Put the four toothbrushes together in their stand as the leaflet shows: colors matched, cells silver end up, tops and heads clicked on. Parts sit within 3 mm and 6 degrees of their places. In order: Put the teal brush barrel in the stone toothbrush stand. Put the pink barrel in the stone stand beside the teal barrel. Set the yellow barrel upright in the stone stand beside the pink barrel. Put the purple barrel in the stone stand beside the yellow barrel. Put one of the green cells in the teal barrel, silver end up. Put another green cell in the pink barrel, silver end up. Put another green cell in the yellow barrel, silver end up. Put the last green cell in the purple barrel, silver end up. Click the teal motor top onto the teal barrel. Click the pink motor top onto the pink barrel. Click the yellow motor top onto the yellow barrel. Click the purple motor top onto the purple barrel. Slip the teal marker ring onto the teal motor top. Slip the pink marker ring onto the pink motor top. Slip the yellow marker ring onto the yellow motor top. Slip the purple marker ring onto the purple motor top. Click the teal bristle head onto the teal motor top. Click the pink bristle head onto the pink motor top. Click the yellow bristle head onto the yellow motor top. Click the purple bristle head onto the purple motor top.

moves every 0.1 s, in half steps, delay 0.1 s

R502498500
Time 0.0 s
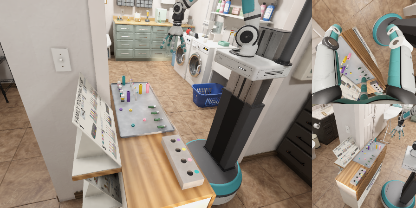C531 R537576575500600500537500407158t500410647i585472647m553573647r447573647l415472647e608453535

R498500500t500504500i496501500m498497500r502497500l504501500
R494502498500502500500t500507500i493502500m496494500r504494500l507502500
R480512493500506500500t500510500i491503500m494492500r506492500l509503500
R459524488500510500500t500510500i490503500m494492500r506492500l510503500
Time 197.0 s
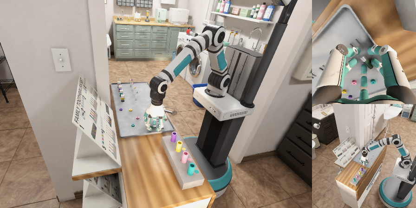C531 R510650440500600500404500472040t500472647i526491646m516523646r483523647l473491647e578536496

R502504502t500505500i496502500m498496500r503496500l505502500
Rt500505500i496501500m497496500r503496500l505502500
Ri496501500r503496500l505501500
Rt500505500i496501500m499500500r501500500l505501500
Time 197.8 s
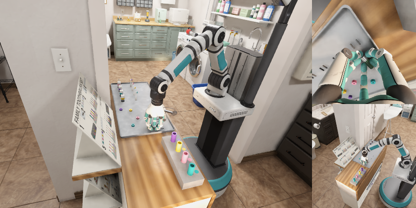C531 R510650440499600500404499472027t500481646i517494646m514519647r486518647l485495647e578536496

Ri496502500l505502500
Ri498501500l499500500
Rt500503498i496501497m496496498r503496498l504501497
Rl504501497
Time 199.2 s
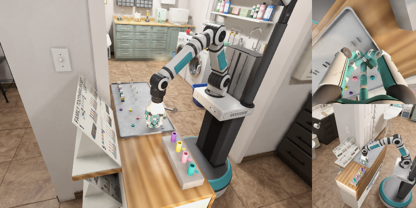C531 R510646440499600500404499472024t500482646i514496646m513517646r487516646l488496646e579535497

hold
Rl505500498
hold
hold
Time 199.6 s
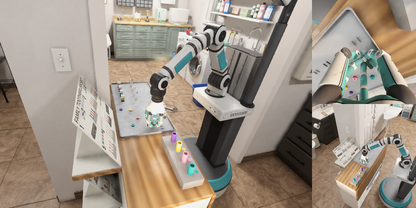C531 R510646440500600500404500472024t500482646i514496646m513517646r487516646l488496646e579535497

Rt500501499
Rm497499499
Ri496500499
hold
hold
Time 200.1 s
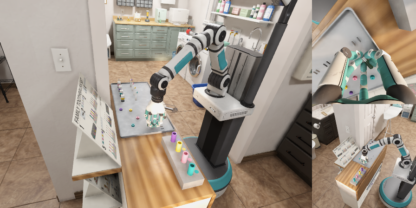C531 R510646440500600500404500472024t500482645i514496646m514517646r487516646l488496646e579535497

R502494502500498500500
R502488502502494502500
R502480500504488506500
R504476498507480510500r503500499
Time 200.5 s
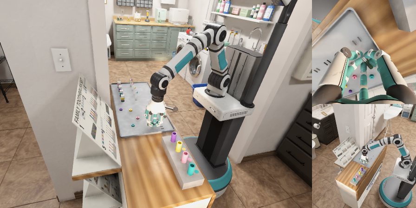C531 R510645440498600501405499469024t500482645i514496646m514517646r487516646l488496646e580535498

R508474494511472511500i495500498
R510474491515466513500
R512478491517464513500
R512480491517466513500
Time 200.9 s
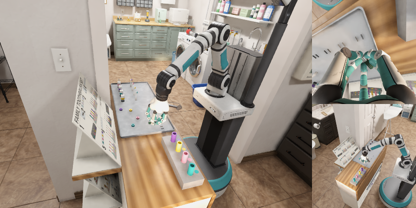C531 R511639438487599510417494445024t500482645i514495646m514517646r487516646l488496646e585533497

R509482489517466511500
R511484489517466511500
R511486489519466511500
R511486489519466511500
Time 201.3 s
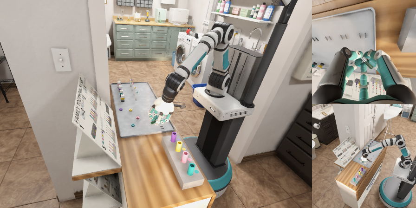C531 R513636436476596517432496427024t500482645i514495646m514517646r487516646l488496646e588532496

R512486491519468511500
R512488491521468511500
R512488491521466511500t500501500
R511490489521468511500i495500497
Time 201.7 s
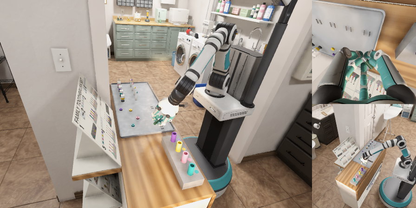C531 R515633434463590523453503412024t500482645i514495646m514517646r487516646l488496646e591532494

R511488489521468511500
R512490491521468511500
R512490493523468511500m496499499
R512490491523470511500
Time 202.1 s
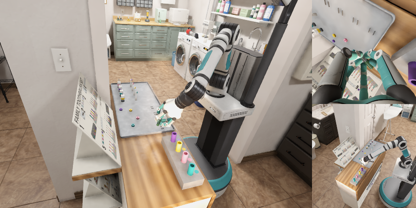C531 R517631431448581526478517404024t500482645i514495646m514517646r487516646l488496646e595531492

R511492489523470511500
R512492491525470511500
R512492491525470511500
R512492491523470511500
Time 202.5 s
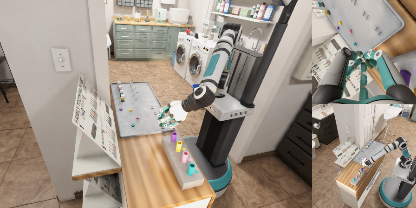C531 R519629428437573527496532405024t500482645i514495646m513517646r487516646l488496646e597531491

R510492493525470511500
R510490491525470511500
R512492491525472513500
R512492491525472513500
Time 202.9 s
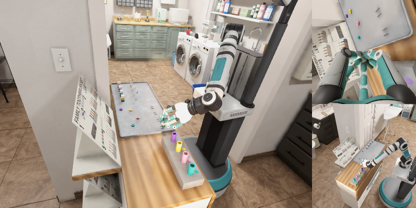C531 R520628426425562524514549414024t500482645i514495646m513517646r487516646l488496646e599531490

R510492493527472512500l505501497
R512492493525472513500
R512492493525472513500
R512492491527472512500
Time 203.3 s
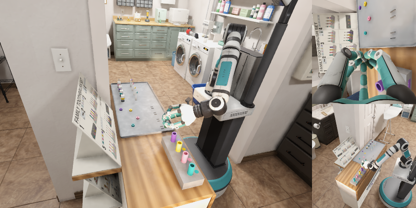C531 R522626424415550517525567430024t500482645i514495646m513517646r487516646l488496646e602531489

R510492491527474512500
R510492493527474512500
R512490491527474514500l505500498
R512490491527474514500
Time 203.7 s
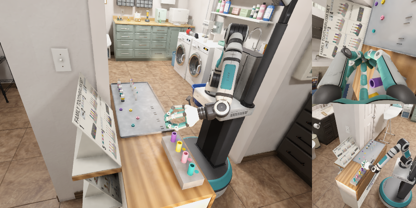C531 R524624421408538508530582452024t500482645i514495646m513517646r487516646l488496646e604531488

R512492491527474514500
R512490491525474515500l506500497
R512490491525474515500
R510490491527474516500
